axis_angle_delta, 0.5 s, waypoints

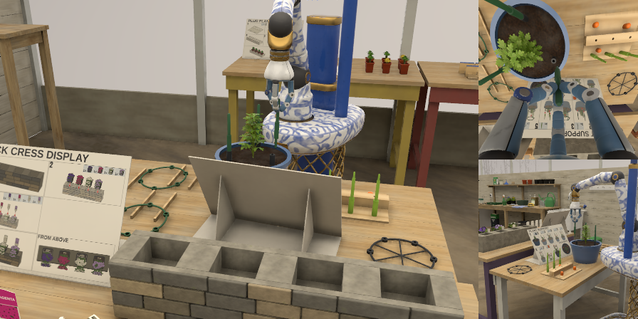R 469 159 341, 0 0 -100, 23 97 0, 5, tips 0 -10 146, 9 6 147, -9 5 146. Base. Camera 1725 886 769, -76 -53 -39, -57 82 0

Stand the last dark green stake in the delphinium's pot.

position: 0.7 -1.4 -1.5; rotation: -0.41 -0.20 -0.89 0.4; gripper: 0.0; thumb: 0.0 0.9 -0.5; index: -1.2 -0.9 -0.8; middle: 1.0 -0.5 -0.6
base: 0.0 0.0 0.0
